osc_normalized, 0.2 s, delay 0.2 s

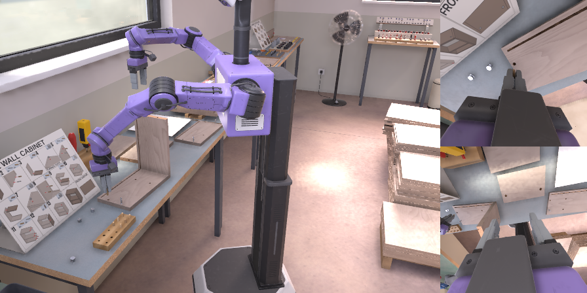R 460 -281 1171, 0 0 -100, -47 -88 0, 67. L 594 129 873, -1 0 -100, -95 -31 1, 6. Base. Camera 371 1486 1663, -15 -90 -42, -99 16 1

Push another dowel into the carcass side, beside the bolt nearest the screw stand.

[0.000, 0.000, 0.000, 0.000, 0.000, 0.000, -0.43, 0.002, -0.003, -0.002, 0.000, 0.000, 0.000, 1.00, 0.000, 0.000, 0.000]
